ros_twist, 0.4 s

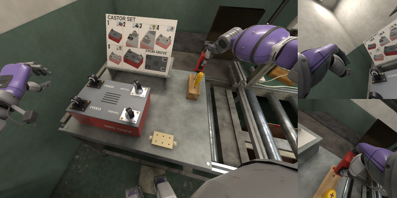R 565 -510 219, 7 5 -100, 88 -47 4, 35, tips 18 20 125, 24 71 126, 6 70 125, -10 43 56. L 475 242 360, 69 -12 -71, -70 12 -71, 17, tips 15 -31 124, 21 -63 125, 4 -63 126, -13 -64 121. Base. Head -17 53. Camera 88 -21 636, 57 -17 -80, -28 -96 0

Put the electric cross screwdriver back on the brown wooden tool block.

right_twist: {linear: {x: 0.000, y: 0.000, z: -0.074}, angular: {x: 0.00, y: 0.00, z: 0.00}}
right_gripper: {position: 0.021}
right_thumb: {thumb_x: 0.000, thumb_y: 0.000, thumb_z: 0.000}
right_index: {index_x: 0.000, index_y: 0.000, index_z: 0.000}
right_middle: {middle_x: 0.000, middle_y: 0.000, middle_z: 0.000}
right_ring: {ring_x: 0.000, ring_y: 0.000, ring_z: 0.000}
left_twist: {linear: {x: 0.000, y: 0.000, z: 0.000}, angular: {x: 0.00, y: 0.00, z: 0.00}}
left_gripper: {position: 0.018}
left_thumb: {thumb_x: 0.000, thumb_y: 0.000, thumb_z: 0.000}
left_index: {index_x: 0.000, index_y: 0.000, index_z: 0.000}
left_middle: {middle_x: 0.000, middle_y: 0.000, middle_z: 0.000}
left_ring: {ring_x: 0.000, ring_y: 0.000, ring_z: 0.000}
cmd_vel: {linear: {x: 0.000, y: 0.000}, angular: {z: 0.000}}
head: {pan: 0.00, tilt: 0.00}
